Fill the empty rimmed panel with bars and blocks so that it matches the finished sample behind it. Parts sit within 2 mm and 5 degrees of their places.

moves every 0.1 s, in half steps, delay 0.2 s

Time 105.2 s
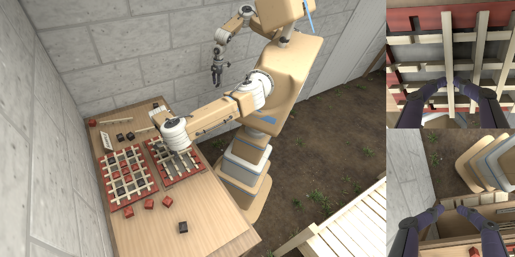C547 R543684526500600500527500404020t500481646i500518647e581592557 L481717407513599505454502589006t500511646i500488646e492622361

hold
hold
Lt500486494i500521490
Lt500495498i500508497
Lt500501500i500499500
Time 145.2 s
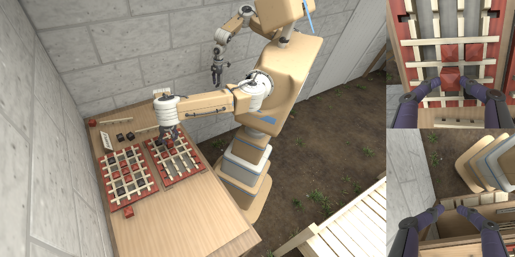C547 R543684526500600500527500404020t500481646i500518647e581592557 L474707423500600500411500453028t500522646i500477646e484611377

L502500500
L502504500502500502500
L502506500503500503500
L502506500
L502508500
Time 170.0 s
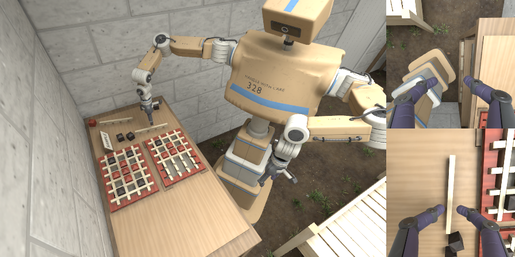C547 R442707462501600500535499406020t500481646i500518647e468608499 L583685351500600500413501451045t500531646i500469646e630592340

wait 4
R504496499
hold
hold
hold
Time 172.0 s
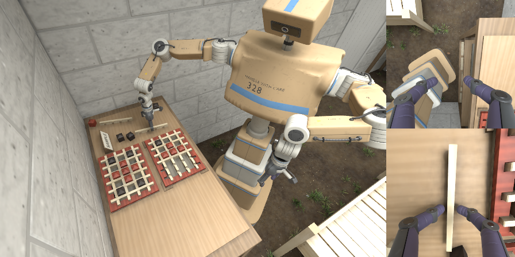C547 R442720461500600500534500406020t500481646i500518647e467613494 L583685351500600500413501451045t500531646i500469646e630592340

Rt500505500i500495500
hold
Rt500505500i500495500
Rt500505500i500495500
Rt500505500i500495500
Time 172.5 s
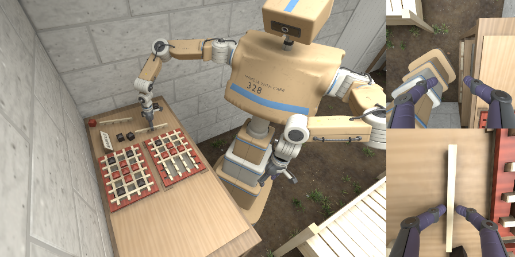C547 R442720461500600500534500406012t500486646i500514647e467613494 L583685351500600500413501451045t500531646i500469646e630592340

Rt500501499i500498499
Rt500507496i500488494
Rt500515492i500478488
R502492500t500519490i500473485
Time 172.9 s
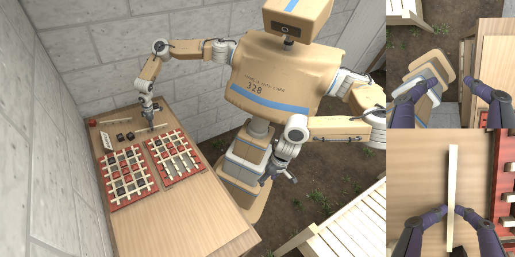C547 R442720461500600500534500406009t500487646i500513647e467613494 L583685351500600500413501451045t500531646i500469646e630592340

R502474500i500474486
R504454501t500518491
R507434495
R514426485
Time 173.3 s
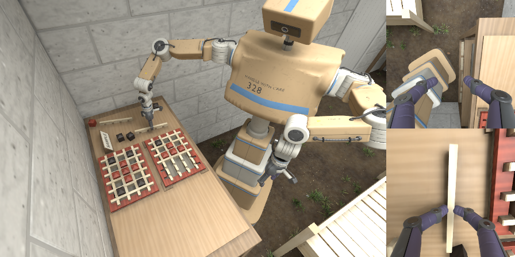C547 R442715461500600500534500406006t500489645i500511646e468611496 L583685351500600500413501451045t500531646i500469646e630592340

R532442458500498500500
R550464433500496500500
R561480419500496498500
R561490417500496498500
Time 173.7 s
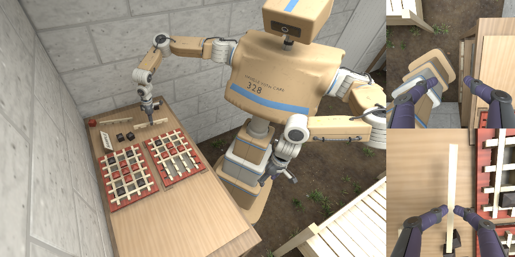C547 R446704455500600499535499406006t500489645i500511646e468607496 L583685351500600500413501451045t500531646i500469646e630592340

R561496417500494500500
R561496417
R561496417498496500500
R561496417498496498500
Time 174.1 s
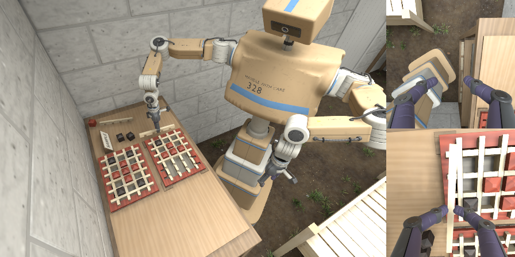C547 R458703437500600500538500408006t500489645i500511646e466608481 L583685351500600500413501451045t500531646i500469646e630592340

R562496415498496498500e511500412
R561498417498496500500e516498409
R559496417498494500500
R561496417
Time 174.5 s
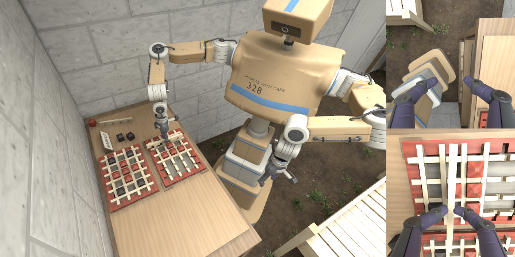C547 R471703418501600499541499409006t500489645i500511646e468608464 L583685351500600500413501451045t500531646i500469646e630592340

R561498419500496500500
R558502421498496500500
R556508422498496500500
R550518433498496500500
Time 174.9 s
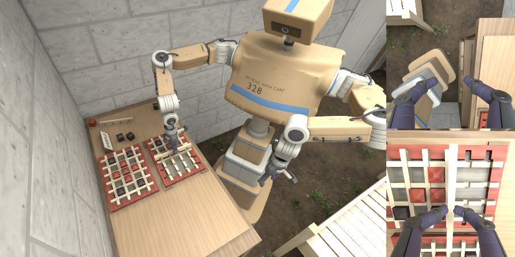C547 R483703400501600499544499410006t500489645i500511646e475609446 L583685351500600500413501451045t500531646i500469646e630592340

R537526451
R525528471498498502500
R511518488
hold
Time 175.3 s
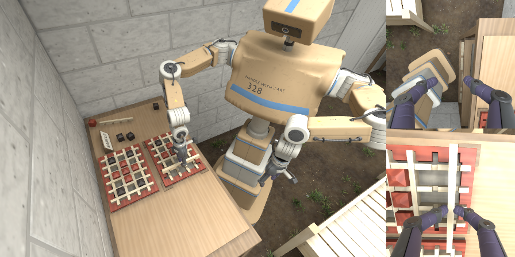C547 R492708387502600499546498411006t500489645i500511646e483614434 L583685351500600500413501451045t500531646i500469646e630592340

R502498502
hold
hold
R502496502
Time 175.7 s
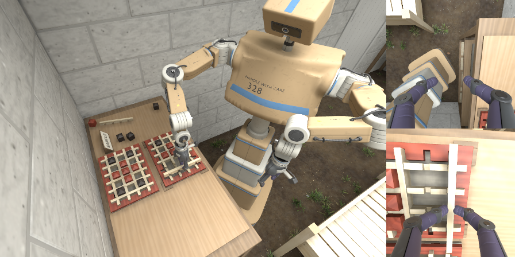C547 R493710386501600498546498411006t500489645i500511646e483615434 L583685351500600500413501451045t500531646i500469646e630592340

R501496504
hold
R501496504
hold
hold
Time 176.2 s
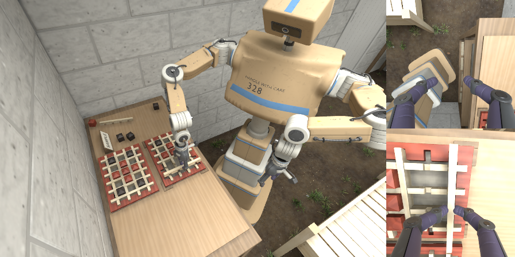C547 R492710386501600498546498411006t500489645i500511646e483615434 L583685351500600500413501451045t500531646i500469646e630592340

hold
R502500500
R504504501502500498500
R503506503
R502508502
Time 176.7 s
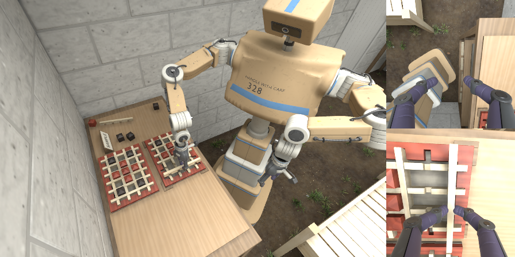C547 R493711386502600499546498411006t500489645i500511646e484615434 L583685351500600500413501451045t500531646i500469646e630592340

R502510502
R502510502
R502508502
R503508503
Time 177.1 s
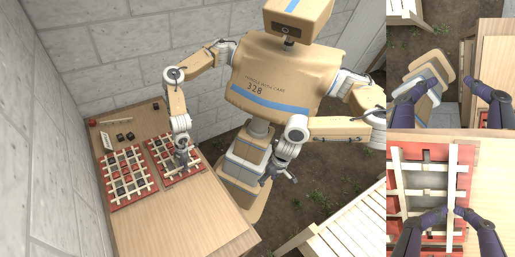C547 R493713386502600499546498411006t500489645i500511646e484617433 L583685351500600500413501451045t500531646i500469646e630592340

R503508503
R502508502
R502508502
R503508503
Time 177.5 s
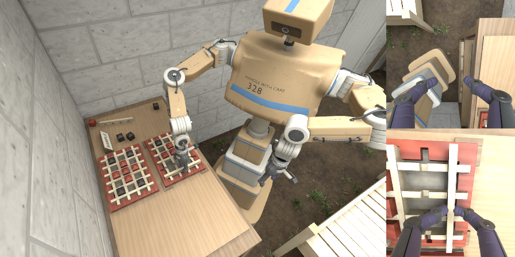C547 R493716386502600499546498411006t500489645i500511646e485618433 L583685351500600500413501451045t500531646i500469646e630592340

R503508503
R502506502
R502502502
hold
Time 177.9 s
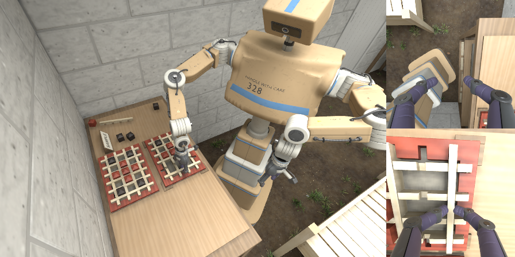C547 R493718386502600499546498411006t500489645i500511646e485620433 L583685351500600500413501451045t500531646i500469646e630592340

hold
Rt500511496i500484493
Rt500502499i500497499
Rt500498500i500502500
Rt500496500i500504500
Rt500492500i500508500
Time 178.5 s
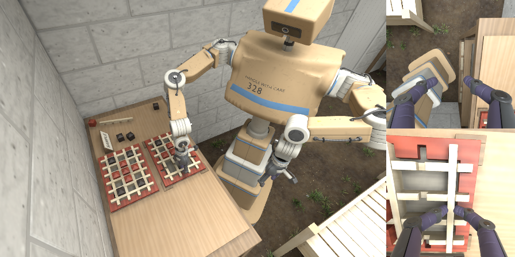C547 R493718386502600499546498411008t500488646i500512646e485620433 L583685351500600500413501451045t500531646i500469646e630592340

Rt500482500i500519500
Rt500485500i500521500
Rt500491500i500521500
Ri500514500
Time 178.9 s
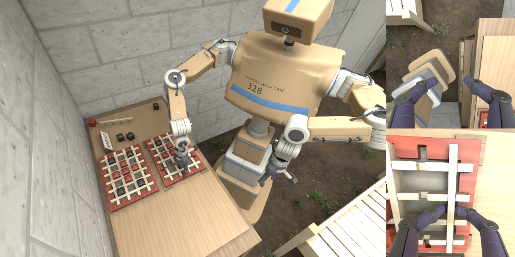C547 R493718386502600499546498411031t500475646i500522646e485620433 L583685351500600500413501451045t500531646i500469646e630592340

Ri500506500
Ri500501501
Ri500498501
Ri500497501
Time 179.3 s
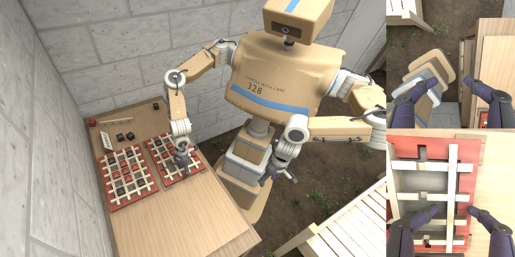C547 R493718386502600499546498411051t500469646i500537646e485620433 L583685351500600500413500451045t500531646i500469646e630592340

Ri500496501
Ri500495501
R502498502i500494501
Ri500493500
Ri500493500
Ri500493499
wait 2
